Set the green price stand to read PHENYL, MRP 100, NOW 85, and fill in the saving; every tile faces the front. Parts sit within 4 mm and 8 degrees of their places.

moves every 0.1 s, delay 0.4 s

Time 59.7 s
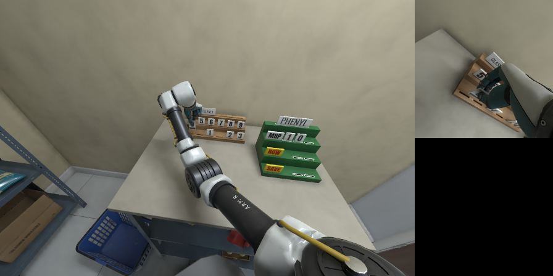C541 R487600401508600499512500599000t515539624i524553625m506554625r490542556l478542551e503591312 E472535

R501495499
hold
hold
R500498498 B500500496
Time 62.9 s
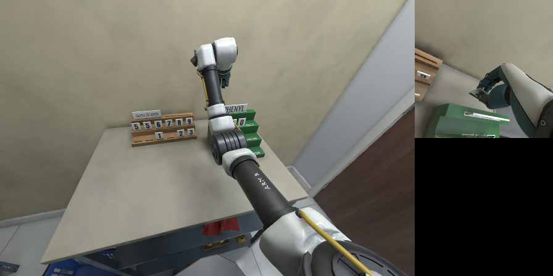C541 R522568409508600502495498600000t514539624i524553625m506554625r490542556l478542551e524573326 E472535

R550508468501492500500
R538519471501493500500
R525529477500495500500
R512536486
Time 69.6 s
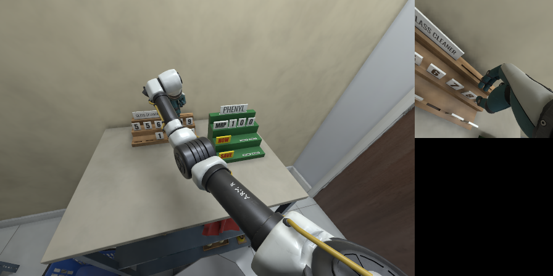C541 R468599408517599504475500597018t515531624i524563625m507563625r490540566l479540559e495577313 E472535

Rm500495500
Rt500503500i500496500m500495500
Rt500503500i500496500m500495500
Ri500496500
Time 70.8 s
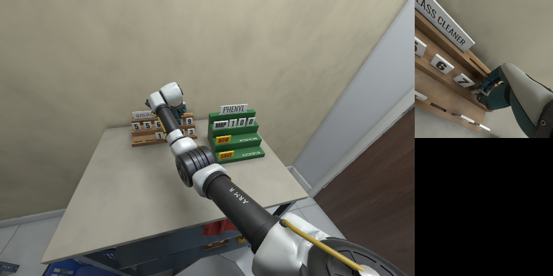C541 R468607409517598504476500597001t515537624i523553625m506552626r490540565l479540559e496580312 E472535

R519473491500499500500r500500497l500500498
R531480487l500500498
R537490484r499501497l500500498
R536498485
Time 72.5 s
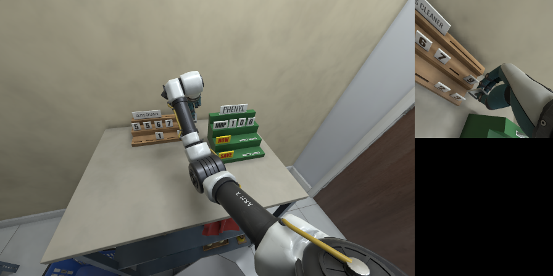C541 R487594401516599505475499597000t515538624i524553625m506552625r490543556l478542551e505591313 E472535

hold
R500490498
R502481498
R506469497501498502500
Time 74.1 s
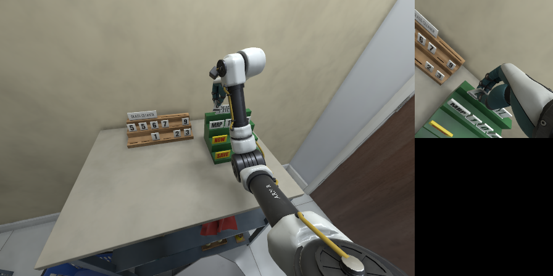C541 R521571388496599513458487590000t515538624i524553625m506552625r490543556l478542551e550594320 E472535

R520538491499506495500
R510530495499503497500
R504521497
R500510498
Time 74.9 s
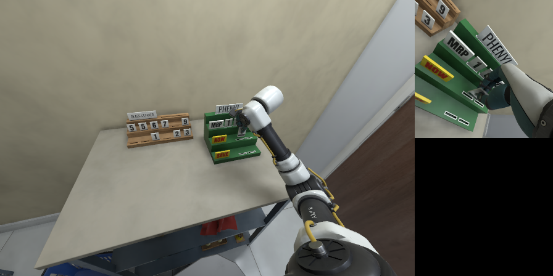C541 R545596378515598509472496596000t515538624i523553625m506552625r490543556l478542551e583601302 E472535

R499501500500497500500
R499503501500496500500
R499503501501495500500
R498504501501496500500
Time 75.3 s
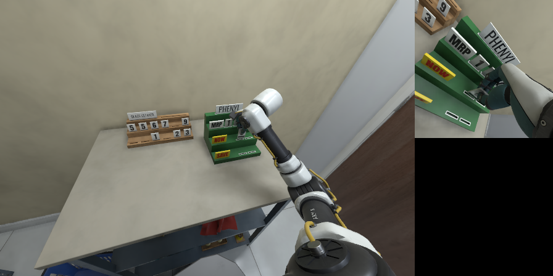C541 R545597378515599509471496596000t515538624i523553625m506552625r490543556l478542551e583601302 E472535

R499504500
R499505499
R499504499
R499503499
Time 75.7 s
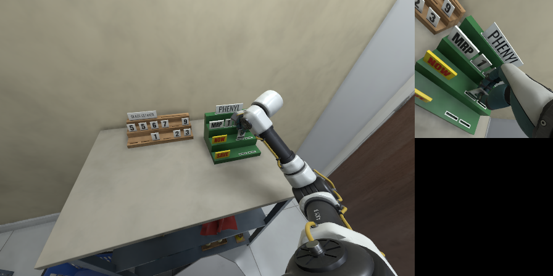C541 R544599379514598510466495594000t515538624i523553625m506552625r490543556l478542551e586599300 E472535

R499504499
R499504499
R499504499
R499502499
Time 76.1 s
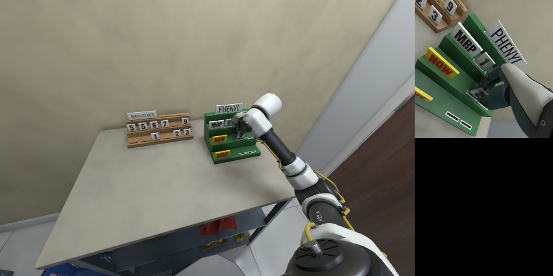C541 R544601379514598510465495594000t515538624i523553625m506552625r490543556l478542551e587600299 E472535

hold
hold
Rt500508498i499496499m500495498
Rt500501500i500499500m500499500
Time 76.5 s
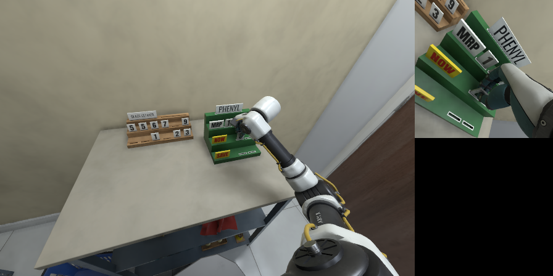C541 R544603379514598511465495594000t515538624i523553625m506552625r490543556l478542551e587600298 E472535

Rt500498500i500502500m500502500
Rt500497500i500504500m500504500
Rt500497500i500504500m500504500
Ri500503500
Rt500499500i500503500m500505500r500498503l501498502
Rr500497504l501498503
Rr500499505l500498506
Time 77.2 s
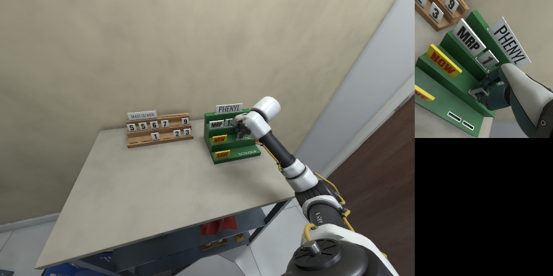C541 R544604379514598510465495594005t515535624i523556625m506555625r490543556l478542551e587601298 E472535

Ri500501500r500499503l500499505
R499493498t500496500i500504500m500504500
R500482497m500505500r500500502
R500468497r500500502l500500502
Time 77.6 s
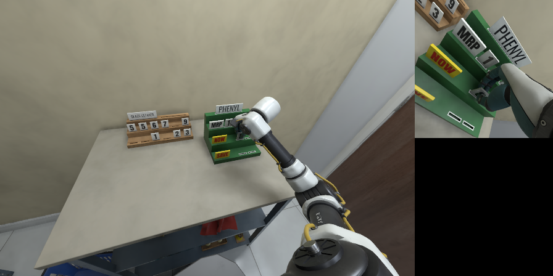C541 R544604379514598510465495594011t515534624i523559625m506559625r490541559l479540554e587601298 E472535

R500455497m500501500r500500502
R499449501r500500502
R497452509m500499500r500500502
R495461521499501501500r500500502
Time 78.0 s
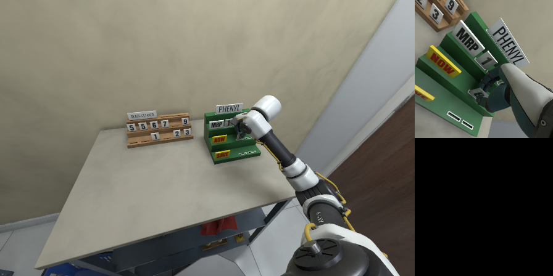C541 R545600379514598511465495594018t515531624i523563625m506564625r490540562l478539558e587598300 E472535

R491468537499501502500
R486475549499502502500
R480482555499502502500
R474489554499502503500
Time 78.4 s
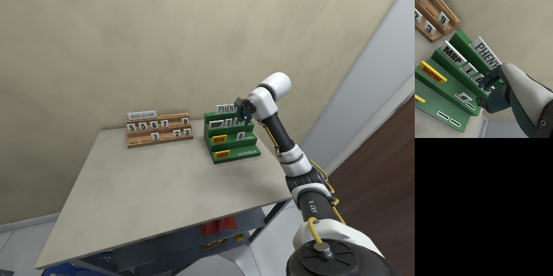C541 R544581381514598511465495594018t515530624i523563625m506564625r490540565l478539560e571595313 E472535

R466495547499503503500
R459501536500504503500
R449507521500504504500
R444512505500503504500
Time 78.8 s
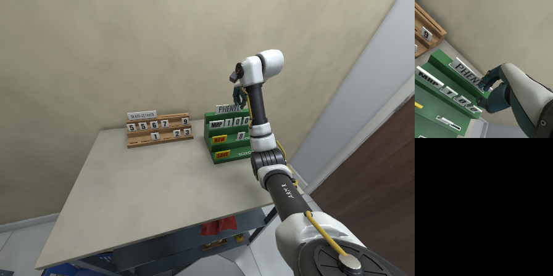C541 R538573401510599507468496595018t515530624i523563625m506563625r490540566l478539560e544583325 E472535

R443516488499503504500
R446519476499503504500
R449520469499503503500
R455522467499502503500
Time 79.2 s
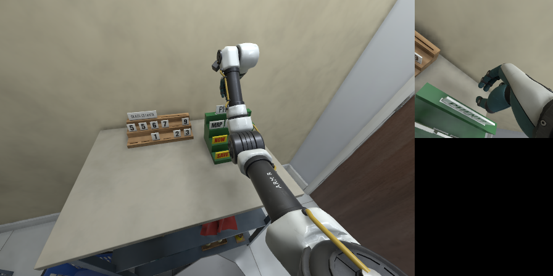C541 R521574413504600505472497596018t515530624i523563625m506563625r490540566l478539560e527576326 E472535

R466524472
R478526479499501501500
R489525489
R496522496
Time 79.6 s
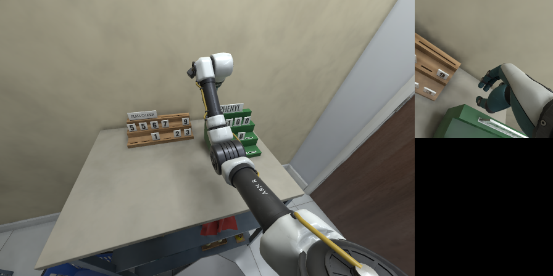C541 R499582404500600503476497597018t515530624i523563625m506563625r490540566l478539560e515587319 E472535

R499512499
hold
R500498498
hold
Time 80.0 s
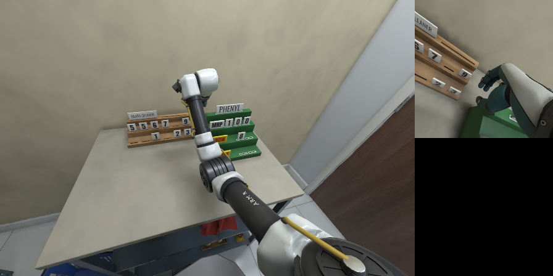C541 R491593398498600502477497597018t515530624i523563625m506563625r490540566l478539560e512596314 E472535

hold
B500500507
B500500522
B500500540
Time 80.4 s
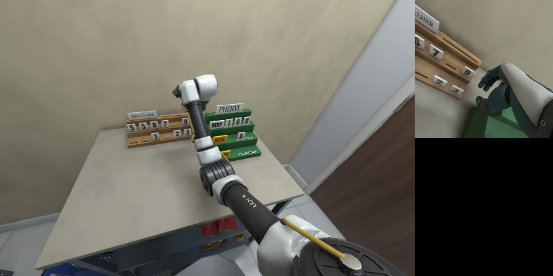C541 R491595398498600502477498597018t515530624i523563625m506563625r490540566l478539560e513597313 E472535

B500500551
B500500553
B500500544
B500500528
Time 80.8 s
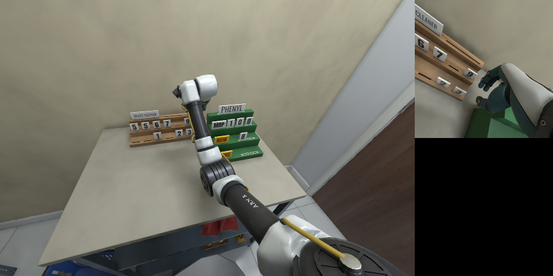C541 R491595398498600502477498597018t515530624i523563625m506563625r490540566l478539560e510597314 E472535

hold
hold
hold
hold
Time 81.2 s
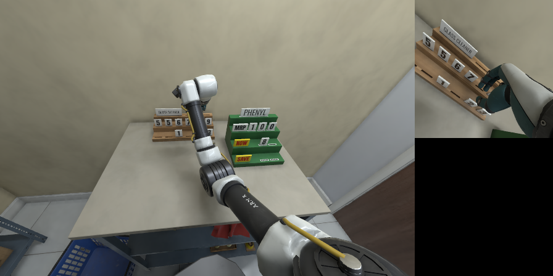C541 R491595398499600502477498597018t515530624i523563625m506563625r490540566l478539560e512597313 E472535

hold
hold
hold
hold
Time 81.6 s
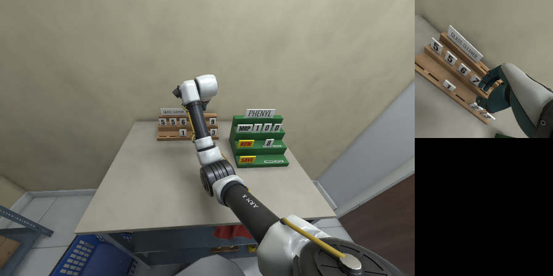C541 R491595398498600502477498597018t515530624i523563625m506563625r490540566l478539560e513597314 E472535

R495491500500501501500
R488484503499502503500
R475482507499503505500
R465486511498504507500
R455492514498506510500
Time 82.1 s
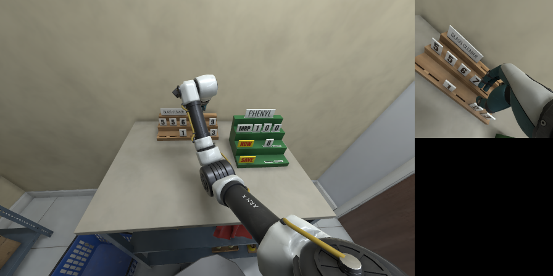C541 R491595398498600502477498597018t515530624i523563625m506563625r490540566l478539560e512596314 E472535

R452496516498507511500
R454502515498507510500
R460505513498506509500
R472509508499504507500
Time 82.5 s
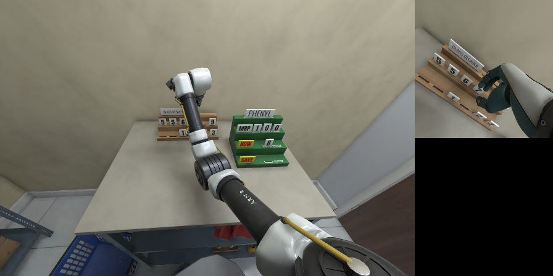C541 R480589402490600500482499598018t515530624i523563625m506563625r490540566l478539560e505586316 E472535

R483510504500502505500
R493507501
hold
hold
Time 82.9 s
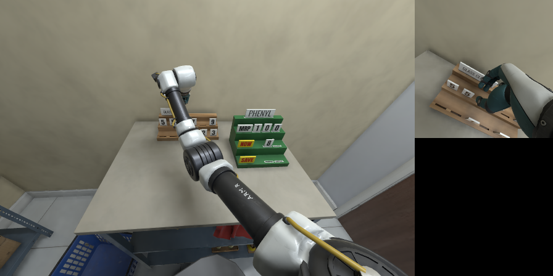C541 R462591408477597497491501600018t515530624i523563625m506563625r490540566l478539560e499577316 E472535

hold
R499508498
R499518498500501500500
R499526497
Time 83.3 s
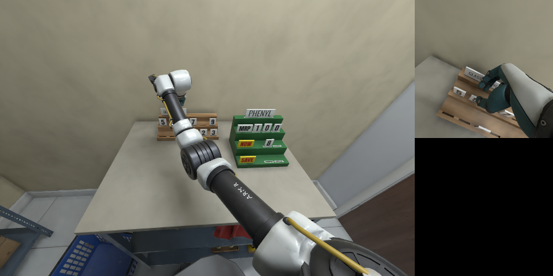C541 R459594409474597498492500600018t515530624i523563625m506563625r490540566l478539560e499578315 E472535

R500525497t500504500i500496500m500495500
R500521498
R500514498t500504500i500495500m500495500
R500506499t500504500i500495500m500495500
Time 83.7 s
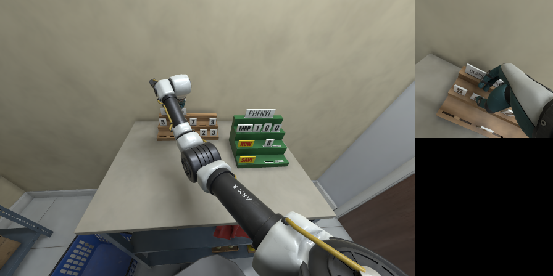C541 R459600409474597498493500600018t515530624i523563625m506563625r490540566l478539560e499581314 E472535

R500501500i500495500m500495500
Rt500504500i500495500m500495500
Rt500504500i500495500m500495500
Rt500501500m500499500
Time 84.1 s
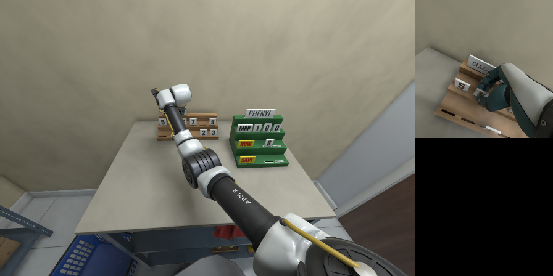C541 R459607408474597498493500600008t515535624i523558625m506557625r490540566l478539560e500585313 E472535

Rt501505498i500498499m500498498r500500499l501500499
Rt501512495i499496497m500495496r500500497l501500497
R499494498t502516494i498494497m499493496
R499486498t501514495r500500497l501500497
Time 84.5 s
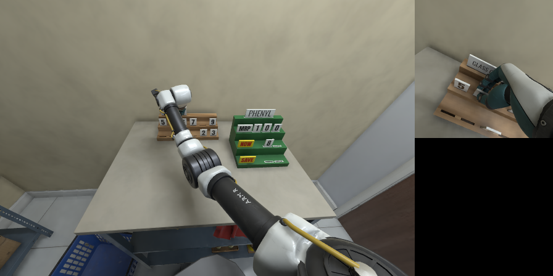C541 R459607409474597498493500600002t515536625i524553626m506553626r490540566l478539560e500585313 E472535

R500473498r500500497l501501497
R502462499i499493497r500500497
R508456502501499500500m500493497r500500497l500500498
R519457507501497500500r500500497l500500498
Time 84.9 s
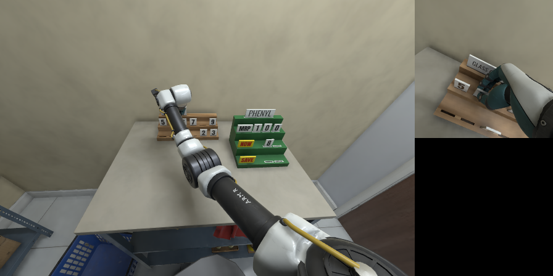C541 R459605409474597498493500600000t515539624i523553625m506553625r490540563l479539557e500584313 E472535

R531468511501495500500
R538481515500494500500
R535495513500495500500r499501498l500501499
R524504509501497500500
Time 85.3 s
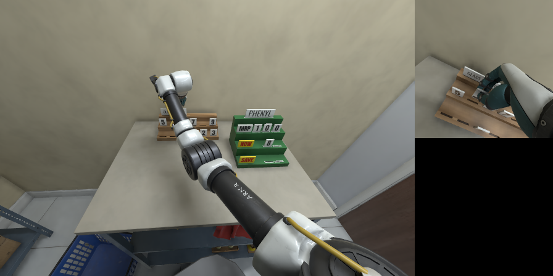C541 R463590411474597498491499600000t515539624i524553625m506553625r491540559l479540553e501576317 E472535

R512508503
Rr500502499l500501499
R500499498
hold
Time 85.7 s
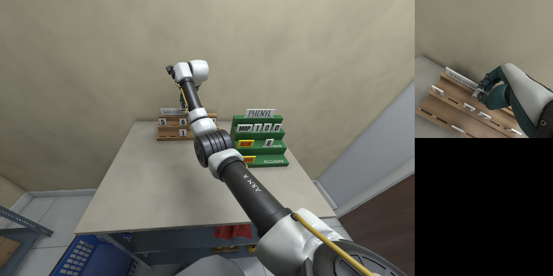C541 R476587416474597497484499599000t515539624i524553625m506553625r490541557l479541552e509573322 E472535

hold
B500500499
B500500491
B499501475
B499502457
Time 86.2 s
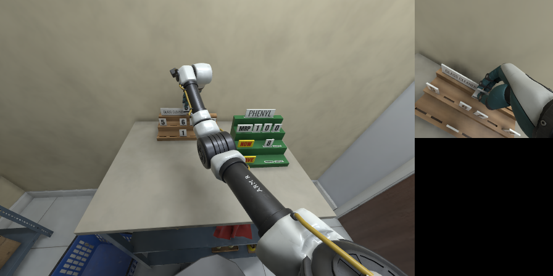C541 R477588416474597497484498599000t515539624i524553625m506553625r490543556l478542551e510574322 E472535

B499502444
B499502437
B499502434
B499502437
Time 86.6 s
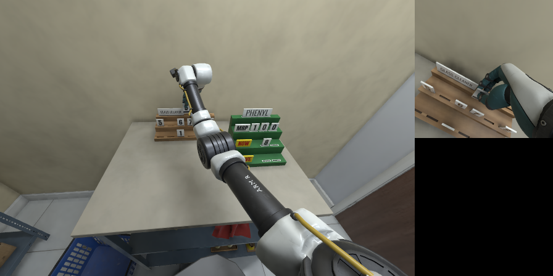C541 R477589416475597497484499599000t515539624i524553625m506553625r490543556l478542551e512574321 E472535

B499501448
B499501461
B499501478
hold
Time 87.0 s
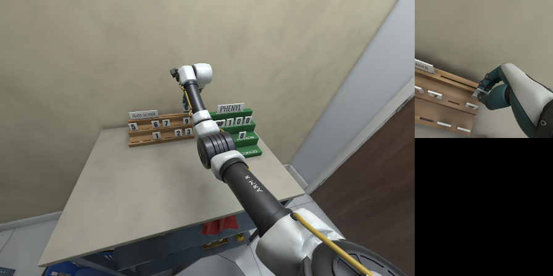C541 R477589416474597497484499599000t515539624i524553625m506553625r490543556l478542551e512574321 E472535

hold
hold
hold
hold
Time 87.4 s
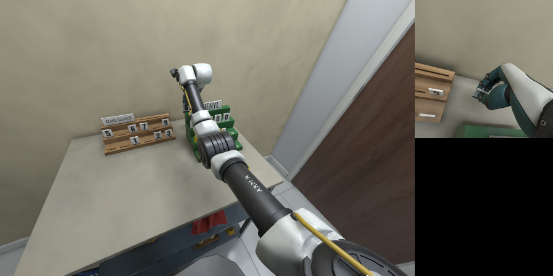C541 R477589416474597497484498599000t515539624i524553625m506553625r490543556l478542551e509574322 E472535

hold
hold
R500490498
R501480497
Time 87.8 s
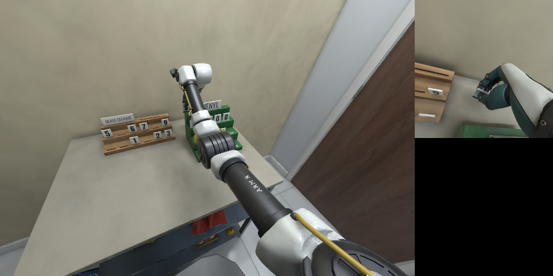C541 R477589416474597497484498599000t515539624i524553625m506553625r490543556l478542551e510574322 E472535

R506466495
R512457492501498500500
R525453487501496500500
R538455481501495500500
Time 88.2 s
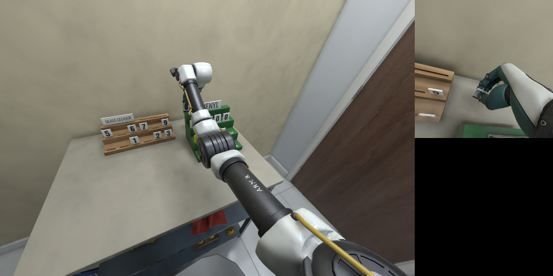C541 R477585416474597497484499599000t515539624i524553625m506553625r490543556l478542551e510572322 E472535

R551467475500494501500
R558480471500493501500
R561495469501492500500
R561506469501492500500
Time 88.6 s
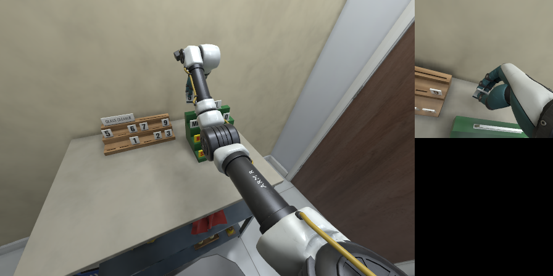C541 R486569412474597498480497598000t515539624i524553625m506553625r490543556l478542551e514568325 E472535

R559519470501492500500
R556528472500493501500
R549539475500494501500
R541545479500495501500
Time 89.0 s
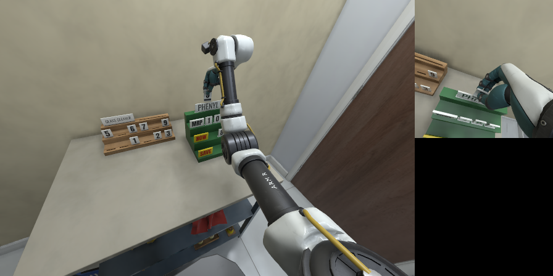C541 R510565401474597497471495596000t515539624i524553625m506553625r490543556l478542551e534579326 E472535

R526548484500496500500
R514545490
R504536495
R501525498
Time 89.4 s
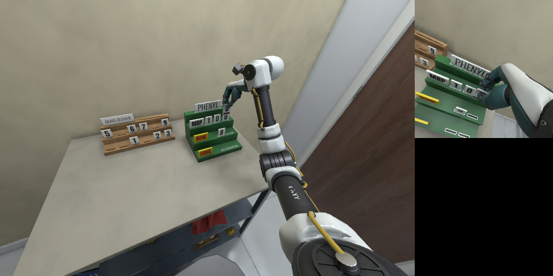C541 R530580391474596496463494593000t515539624i524553625m506553625r490543556l478542551e568591316 E472535

R500512499
hold
hold
hold
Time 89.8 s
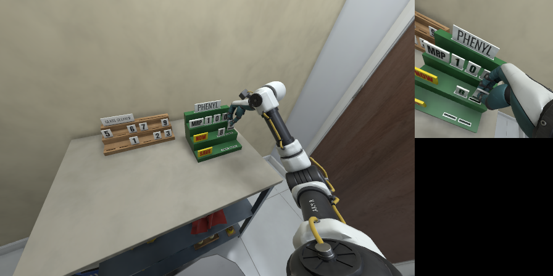C541 R533595389474597495461494592000t515539624i524553625m506553625r490543556l478542551e581595307 E472535

R499498499
R498500500500499500500
R498503500
R498504500
R498504500500500499500
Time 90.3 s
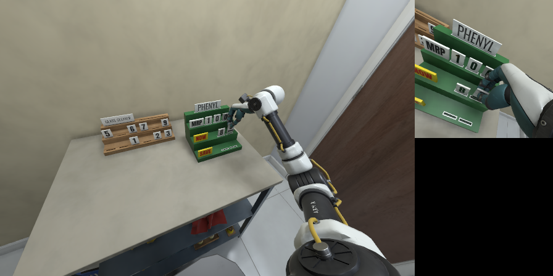C541 R533597389474596495461494592000t515539624i524553625m506553625r490543556l478542551e582595306 E472535

R499504499
R499504499
R500504498
R500504499
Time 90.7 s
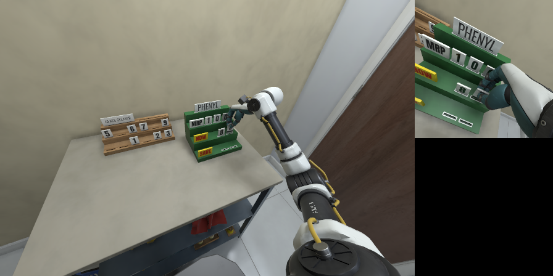C541 R533599390474597495460494592000t515539624i524553625m506553625r490543556l478542551e580597306 E472535

R500504499
R499504499
R499504498
hold
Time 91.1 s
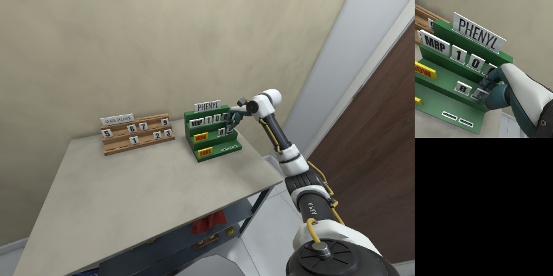C541 R533601390475597495460494592000t515539624i524553625m506553625r490543556l478542551e581597306 E472535

hold
hold
Rt502512496i498494498
Rt501505499i499498499m500497499
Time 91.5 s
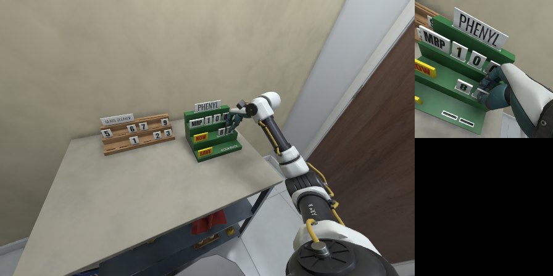C541 R533603390475597495460494592000t515539624i524553625m506553625r490543556l478542551e581598305 E472535

Rt500499500i500501500m500501500
Rt500497500i501503500m500503500
Rt500496500i500504500m500504500
Ri500503500
Rt500499500i500504500m500504500r500499502l500499502
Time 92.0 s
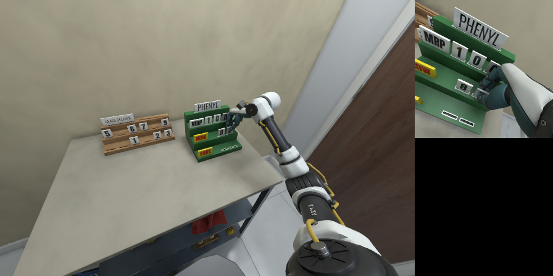C541 R533603390475597495460494592000t515538624i523553625m506553625r490543556l478542551e581598305 E472535

Rm500503500r500499504l500499503
Rt500497500i500505500m500505500r500497505l501497504
R500491498m500504500r500499506l501499505
R500481497t500497500m500504500l500500503
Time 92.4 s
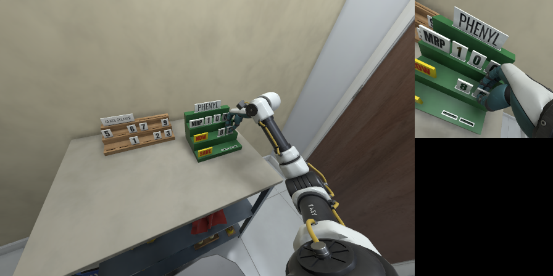C541 R533604390475597495460495592008t515534624i524557625m506557625r490543556l478542551e581598305 E472535

R498476495r500501503l500500503
R495476493r500500502
R487475489r500500502
R480472485l500500501
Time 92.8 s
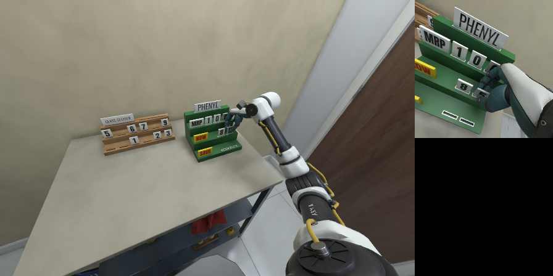C541 R533602389475597495460495592016t515532624i524562625m506562625r490540563l479539556e581597306 E472535

R475470482500501500500
R473469481
R477473483
R483479487
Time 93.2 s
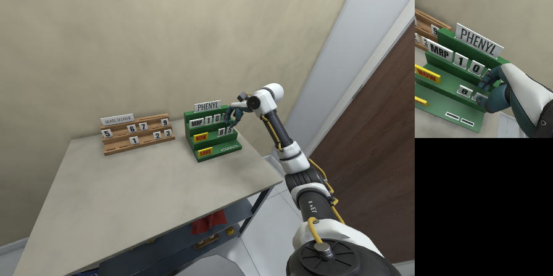C541 R530592386475597495460494592017t515531624i524563625m506564625r490540565l478539559e577596309 E472535

R491487492
hold
hold
hold
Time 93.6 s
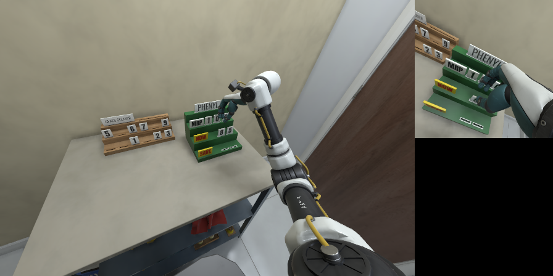C541 R521582380475597495461494592017t515531624i524563625m506564625r490541566l478539559e567597314 E472535

hold
B500500503
B500500513
B501500530
